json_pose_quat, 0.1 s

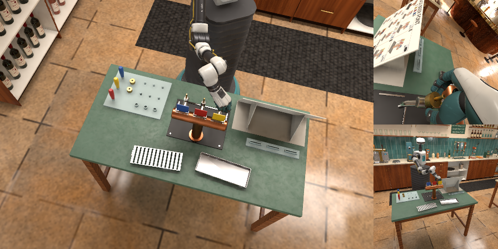R 613 -292 228, 0 -1 -100, 86 52 -1, 34, tips 15 22 124, 23 71 125, 6 72 126, -10 41 66, -22 40 59. Base. Camera 1254 -804 1552, -40 21 -89, 36 93 6
{"arm": {"position": [0.613, -0.292, 0.228], "rotation": [0.002, 0.492, 0.871, -0.004], "gripper": 0.034, "thumb": [0.015, 0.022, 0.124], "index": [0.023, 0.071, 0.125], "middle": [0.006, 0.072, 0.126], "ring": [-0.010, 0.041, 0.066], "little": [-0.022, 0.040, 0.059]}, "base": [0.000, 0.000, 0.000]}

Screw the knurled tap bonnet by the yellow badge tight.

{"arm": {"position": [0.614, -0.292, 0.228], "rotation": [0.000, 0.296, 0.955, 0.000], "little": [-0.021, 0.039, 0.060]}}
